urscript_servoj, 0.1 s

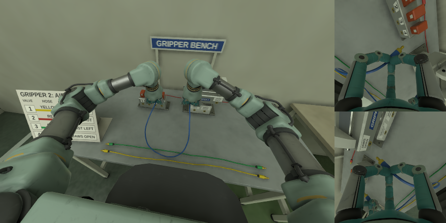R joints 75 14 -64 97 108 -138 -55, 570 -41 213, 36 -3 -93, -93 4 -36, 2, tips 0 -8 130, 9 2 134, -9 2 135. L joints 77 32 -70 105 103 -122 -70, 572 148 194, 36 3 -93, 93 4 36, 2, tips 0 8 129, 9 -2 134, -9 -2 134. Torso joints 408. Base. Camera 107 13 623, 68 10 -73, 15 -99 0
servoj([1.3141, 0.2509, -1.1212, 1.6967, 1.8844, -2.4157, -0.9647]) # right
rq_move(252) # right
set_thumb([0.000, -0.008, 0.130]) # right
set_index([0.009, 0.002, 0.134]) # right
set_middle([-0.009, 0.002, 0.135]) # right
servoj([1.3385, 0.5499, -1.2173, 1.8250, 1.8009, -2.1336, -1.2169]) # left
rq_move(251) # left
set_thumb([0.000, 0.008, 0.129]) # left
set_index([0.009, -0.002, 0.134]) # left
set_middle([-0.009, -0.002, 0.134]) # left
set_torso([0.408])
set_base([0.000, 0.000, 0.0000])

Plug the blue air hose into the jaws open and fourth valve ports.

servoj([1.1347, 0.2297, -1.0366, 1.7306, 1.5382, -2.3459, -1.1392]) # right
rq_move(255) # right
set_thumb([0.000, -0.003, 0.128]) # right
set_index([-0.007, -0.004, 0.122]) # right
set_middle([0.007, -0.004, 0.122]) # right
servoj([1.1173, 0.5465, -1.1614, 1.8293, 1.4091, -1.9561, -1.3847]) # left
rq_move(255) # left
set_thumb([0.000, 0.004, 0.128]) # left
set_index([-0.005, 0.003, 0.123]) # left
set_middle([0.006, 0.003, 0.123]) # left
set_base([0.000, 0.000, 0.0001])
